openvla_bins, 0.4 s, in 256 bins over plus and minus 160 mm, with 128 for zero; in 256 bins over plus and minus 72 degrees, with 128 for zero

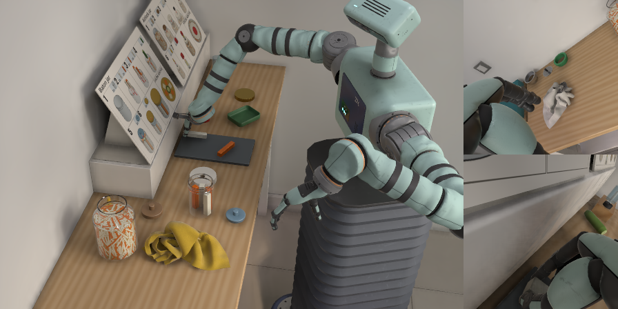R -170 -82 2291, -32 75 58, 0 -61 79, 7, tips 12 25 104, 13 52 106, 5 36 61. L 141 143 1367, -2 79 61, 98 -10 16, 81, tips 13 10 103, 18 -89 104, 3 -90 105. Base. Camera 1383, 2 -79 -61

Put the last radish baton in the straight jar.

138 103 108 128 121 137 12 128 128 128 128 128 128 128 128 128 128 128 128 128 128 128 255 128 128 128 128 128 128 128 128 128 128 128 128
